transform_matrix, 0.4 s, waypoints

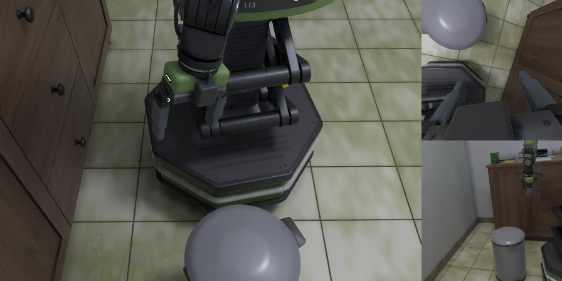R 348 -186 652, 13 -23 -97, 24 -94 25, 94. Camera 798 -238 1221, -58 12 -81, 21 98 0
matrix: 0.962 0.243 0.126 0.348 0.266 -0.937 -0.227 -0.186 0.063 0.252 -0.966 0.652; gripper: 0.094

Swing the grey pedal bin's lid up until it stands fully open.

matrix: 0.880 0.389 0.272 0.382 0.469 -0.804 -0.366 -0.086 0.077 0.450 -0.890 0.554
